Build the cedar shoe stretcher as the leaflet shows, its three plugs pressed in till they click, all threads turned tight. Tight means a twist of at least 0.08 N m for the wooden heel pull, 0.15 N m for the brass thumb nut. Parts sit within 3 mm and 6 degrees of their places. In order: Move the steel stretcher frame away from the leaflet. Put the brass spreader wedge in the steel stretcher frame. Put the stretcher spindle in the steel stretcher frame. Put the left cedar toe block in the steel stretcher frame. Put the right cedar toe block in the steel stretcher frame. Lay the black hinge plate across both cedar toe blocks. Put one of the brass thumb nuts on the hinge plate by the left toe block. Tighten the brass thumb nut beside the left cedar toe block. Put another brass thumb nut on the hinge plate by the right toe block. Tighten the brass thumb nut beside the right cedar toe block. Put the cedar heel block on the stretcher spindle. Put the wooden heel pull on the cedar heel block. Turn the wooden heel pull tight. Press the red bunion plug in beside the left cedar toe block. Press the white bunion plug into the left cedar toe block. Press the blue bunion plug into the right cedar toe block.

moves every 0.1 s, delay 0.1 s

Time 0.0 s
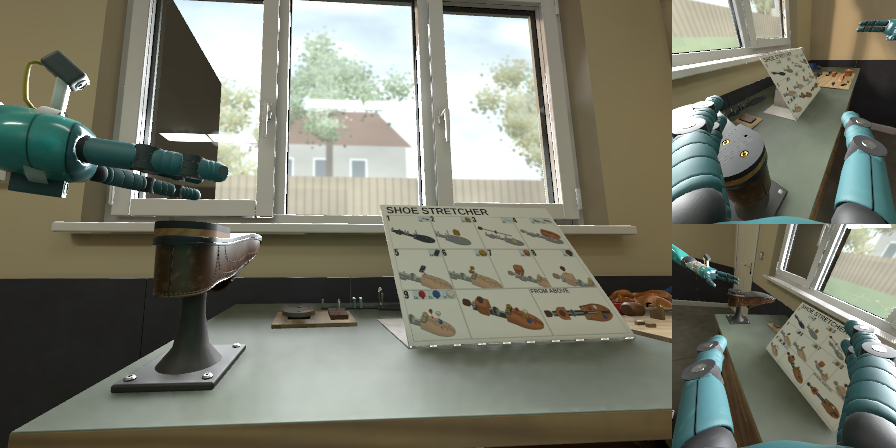C493 R610457314416507554549466580126t500425646i512574647m488574647e632511242 L462478321580507559558513420126t500575645i512426647m488426647e361460237 E507493

hold
R500498500 L500497500
R500492499e500492499 L500490499501500500500e500493498
R500484499501500500500e500484499 L500484499e502477499
R500478499e500479499 L500480500e501476500
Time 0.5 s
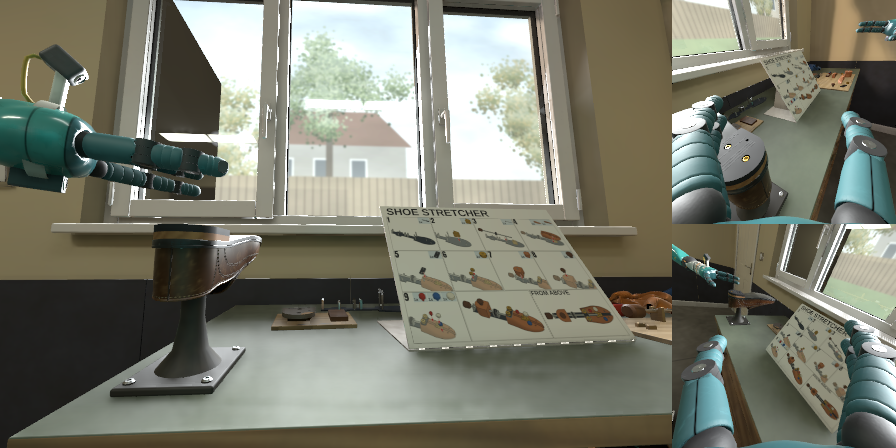C493 R610454313416507554549465580126t500425646i512574647m488574647e632508242 L462474320580506559558514420126t500575645i512426647m488426647e361457236 E507493

R500474499e501475500 L500475500e498490499
R500474499e501474500 L499474500e496497498
R499476499e500476499 L499477500e497494499
R500481500e498480498 L500481499500500500500e498489500
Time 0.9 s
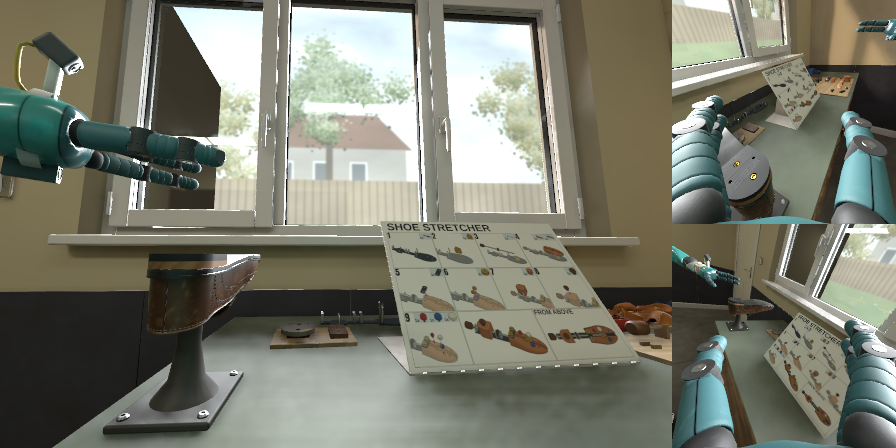C494 R607454312416507554549465580126t500425646i512574647m488574647e630508241 L459475319580506559558514420126t500575645i512426647m488426647e358464234 E507493

R500479500501500500500e498478498 L500479499501500500500e499486500
R500478499e498477497 L500478500e499484500
R500479499e498477497 L500480500e499482500
R500479500e498476497 L500479499e499481499
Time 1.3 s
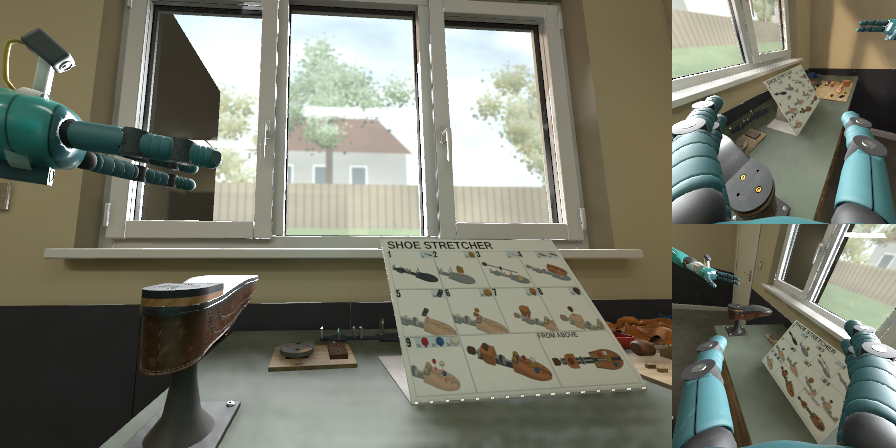C493 R608452310416506554548464580126t500425646i512574647m488574647e631506239 L461473316580506560559514420126t500575645i512426647m488426647e359465231 E507493

R500480500e498476496 L500479499e500480499
R500482500e497478495 L500482500e500480500
R500484501e497479495 L499485501e500481501
R500488502e496479494 L499487501e500481501
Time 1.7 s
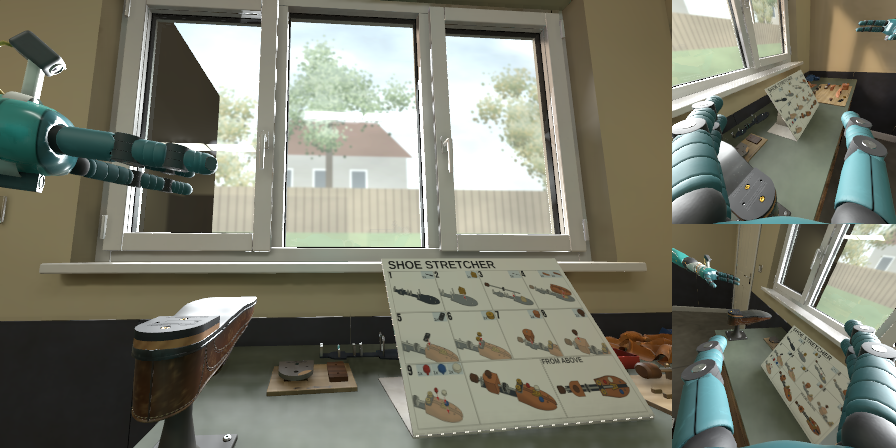C494 R612454303417506556550464579126t500425646i512574647m488574647e632506229 L464475312581506558557514419126t500575645i512426647m488426647e361467229 E507493

R501495503499500500500e495482492 L500493502499500500500e501476502
R501502503498500500500e496490494 L500501503498500501500e501486503
L500504502498499501500e500499502
R500502501
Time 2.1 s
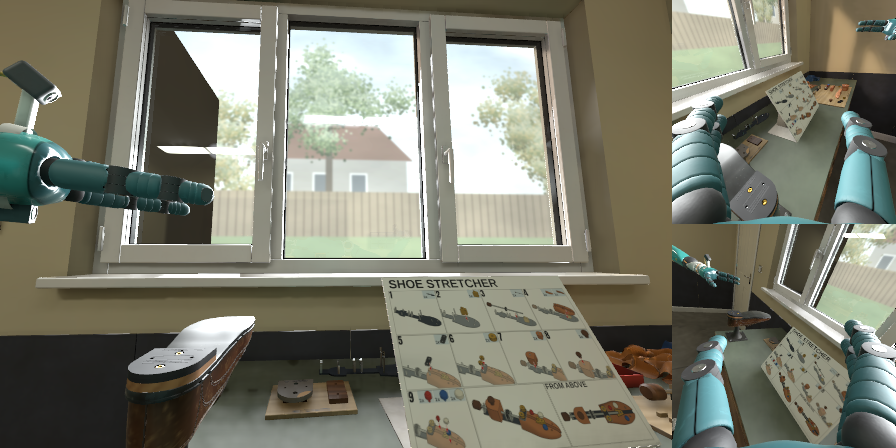C493 R608465308416507554549466580126t500425646i512574647m488574647e628513231 L461486315580507559558513419126t500575645i512426647m488426647e359472230 E507493

hold
hold
E500535
hold
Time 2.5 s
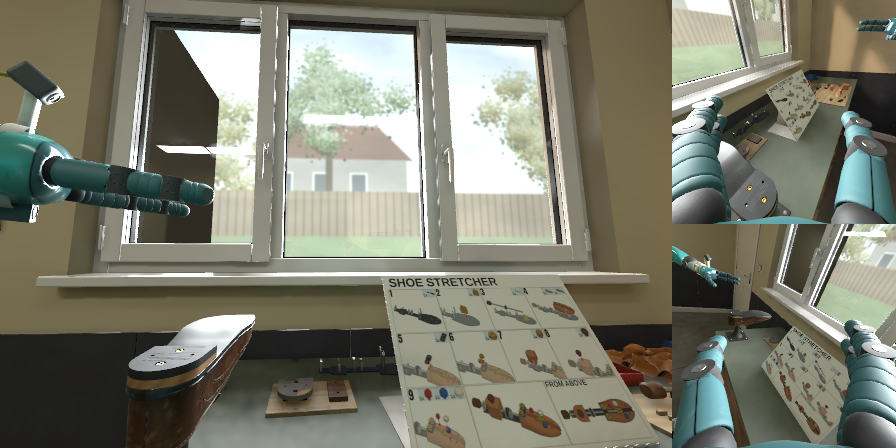C493 R608464308416507554549466580126t500425646i512574647m488574647e628512231 L461485315580507559558513420126t500575645i512426647m488426647e359472230 E507495

hold
hold
hold
hold
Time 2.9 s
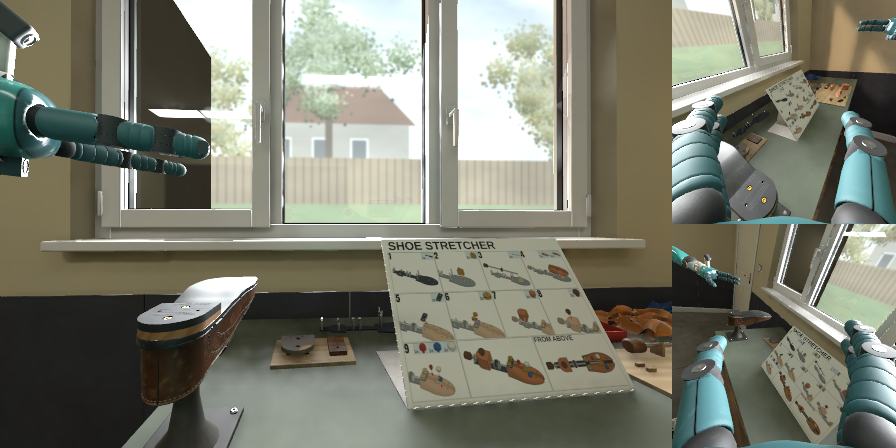C500 R610461308416507555549466580126t500425646i512574647m488574647e629510231 L462482315581507559558513419126t500575645i512426647m488426647e359469231 E507500

L500499500500500500500 E498503
E484519
E458548
E432578
E418595
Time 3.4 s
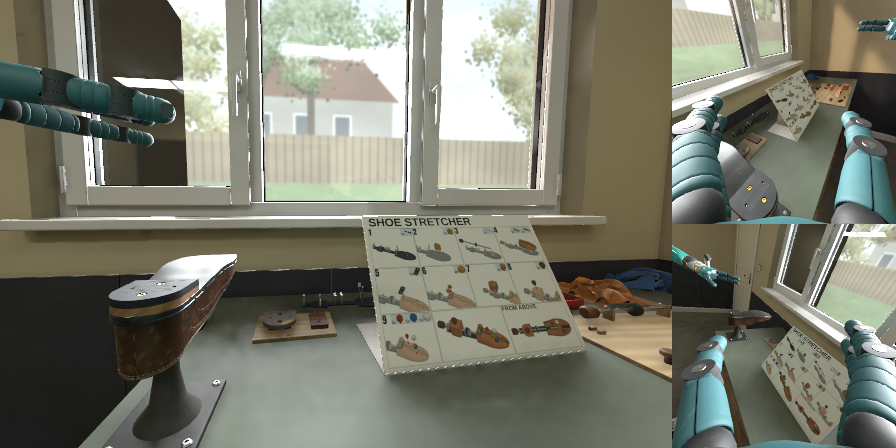C504 R604461313414507550545466582126t500425646i512574647m488574647e627509237 L456481312577507563562513422126t500575645i512426647m488426647e358469223 E499509

E423590
E445564
hold
hold
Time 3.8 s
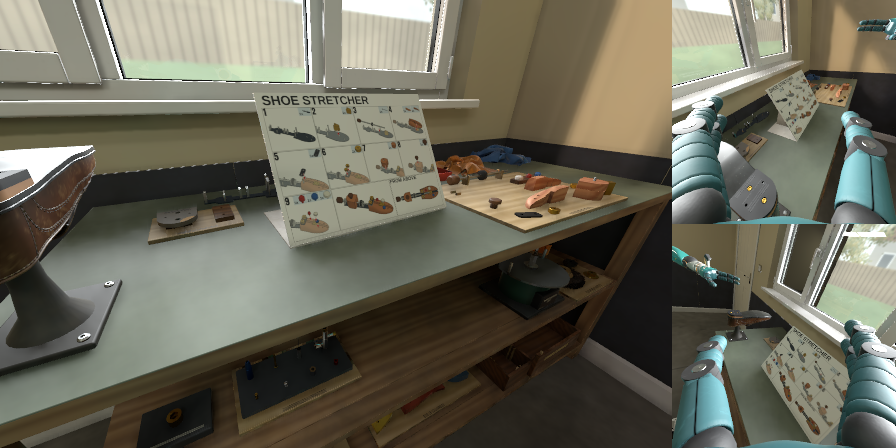C526 R572450337402507520517466592126t500425646i512574647m488574647e618498273 L432470290554507584583513446126t500575645i512426647m488426647e368458174 E484528

hold
hold
hold
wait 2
B503499495
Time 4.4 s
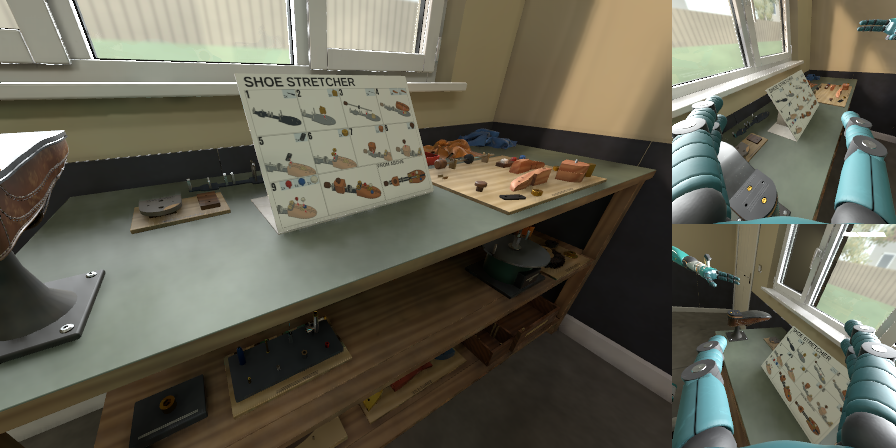C528 R565450346401507513510466593126t500425646i512574647m488574647e615498285 L428470289548507588587513452126t500575645i512426647m488426647e372458169 E483529

B510498484
B518496469
B526494455
B533492444
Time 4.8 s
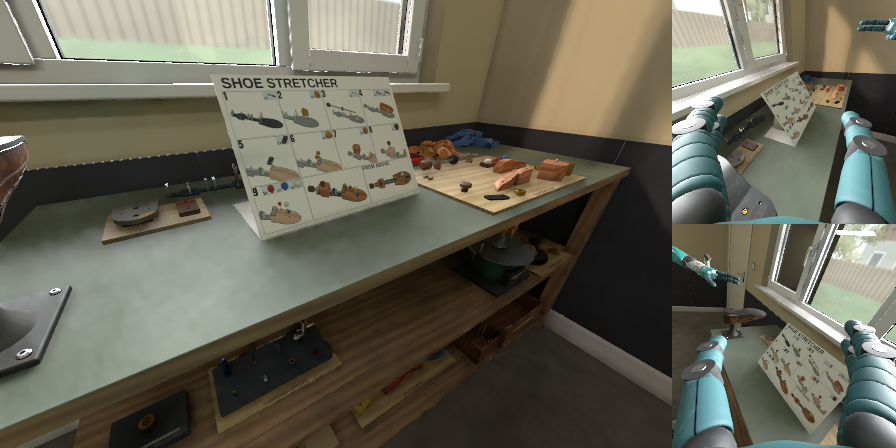C528 R572449345402507519515466593126t500425646i512574647m488574647e620497281 L433469296552507585584513447126t500575645i512426647m488426647e370457180 E483529

B537490436
B540489430
B542488427
R500501501 B541489429
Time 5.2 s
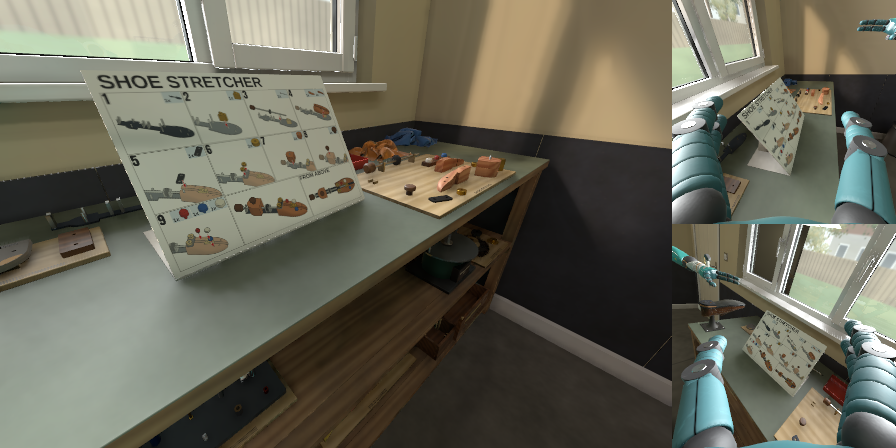C528 R578449347402507520516466592126t500425646i512574647m488574647e625498283 L438470299553507584583513446126t500575645i512426647m488426647e374457183 E483529

B538490435
B534491441
B528492451
B521494463
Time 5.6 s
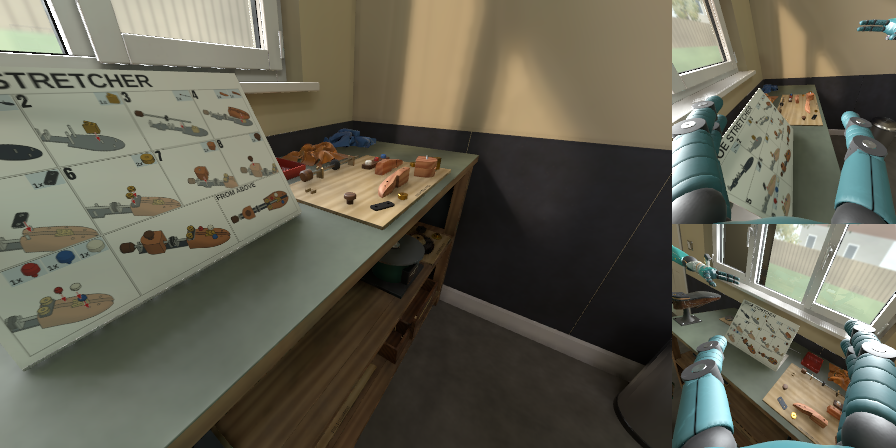C529 R570451344402507520517466592126t500425646i512574647m488574647e617499279 L431471297553508584583513446126t500575645i512426647m488426647e366458181 E483529

B512497478
B504499492
hold
hold
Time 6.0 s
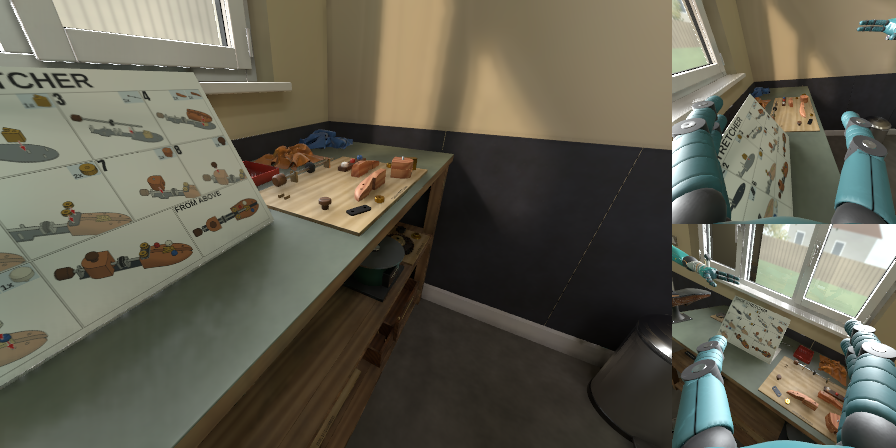C528 R565453345401507515512466593126t500425646i512574647m488574647e615501283 L428473291549507587586513450126t500575645i512426647m488426647e370461172 E483529

hold
hold
hold
hold
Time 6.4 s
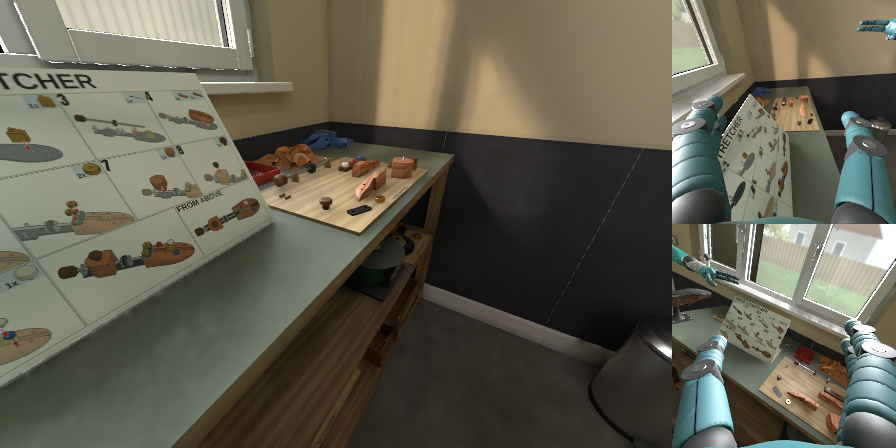C528 R566453346401507515512466593126t500425646i512574647m488574647e615501284 L428473292549507587586513450126t500575645i512426647m488426647e369461173 E483529

hold
E509500
E532498
E565495
E598491
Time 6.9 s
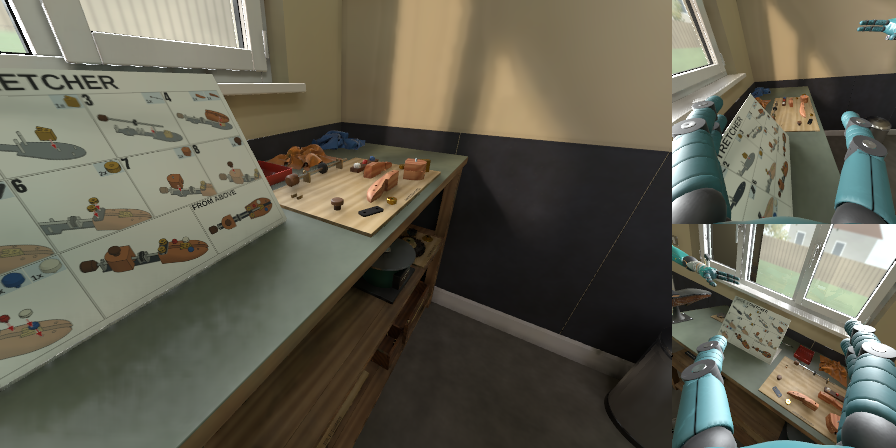C528 R570453343402507519516466593126t500425646i512574647m488574647e617501279 L431473294553507585584513447126t500575645i512426647m488426647e367461178 E489528

E623489
E635488
E632489
E616490
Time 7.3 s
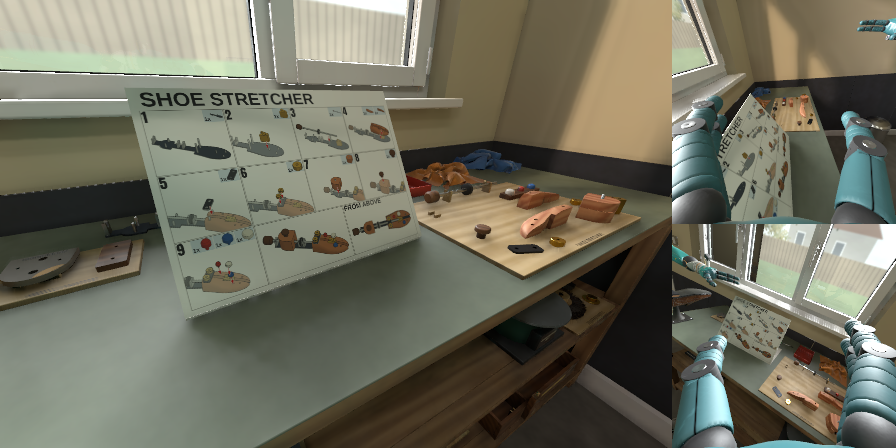C526 R614448296422507562557466575126t500425646i512574647m488574647e626497217 L467469317586507551550513414126t500575645i512426647m488426647e357456243 E517526

E587493
E551496
hold
hold
